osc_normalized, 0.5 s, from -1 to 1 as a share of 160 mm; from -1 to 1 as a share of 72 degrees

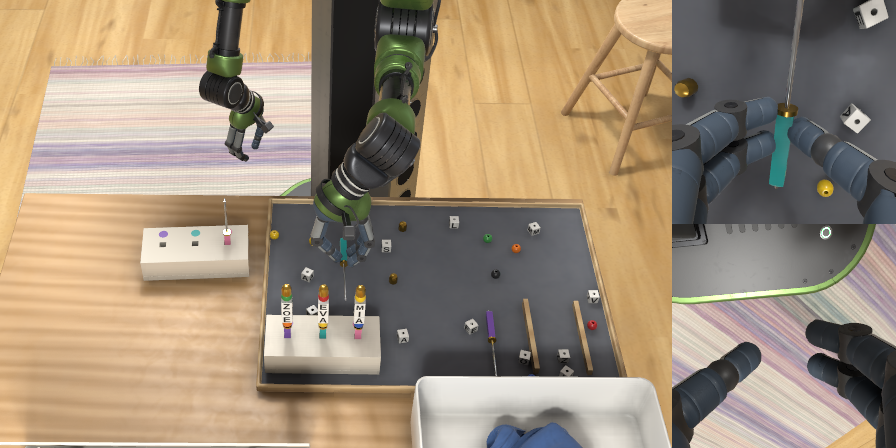R 73 -198 548, 0 -1 -100, 100 0 0, 27, tips 0 -23 145, 12 22 147, -12 22 147. L 418 375 895, 3 9 -100, 68 -73 -4, 5, tips 0 11 145, 12 -12 147, -12 -11 147. Base. Camera 1253 1034 2102, -53 -43 -73, -65 76 2

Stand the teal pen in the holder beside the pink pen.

[0.000, 0.000, 0.000, 0.000, 0.000, 0.000, 0.57, 0.000, 0.000, 0.000, 0.000, 0.000, 0.000, 0.000, 0.000, 0.000, 0.121, 0.095, 0.143, 0.182, -0.047, -0.207, 1.00, 0.000, 0.000, 0.000, 0.000, 0.000, 0.000, 0.000, 0.000, 0.000, 0.000, 0.000, 0.000]
